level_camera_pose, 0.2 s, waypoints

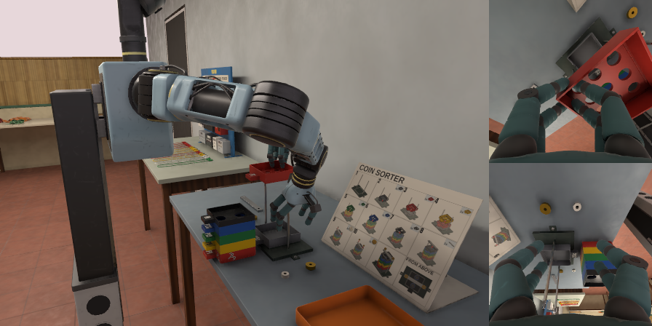R 121 395 903, -16 92 35, -92 -1 -39, 75, tips 19 -46 131, 19 45 131, -19 46 131, -19 -45 131. L 111 307 1183, -3 100 -1, -36 -3 -93, 1, tips 18 8 129, 19 -9 129, -19 -9 129, -19 9 130. Base. Camera 567, -1 25 97, 100 2 0
R530599476484592535408499461075t500500500i500500500m500500500r500500500 L528577546497600499464497407001t500500500i500500500m500500500r500500500 B500500500

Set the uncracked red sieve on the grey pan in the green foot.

R529611483483590540408500461075t500499500i500500499 L531592543497600498464497407000t502478486i498533477m498533476r498465473
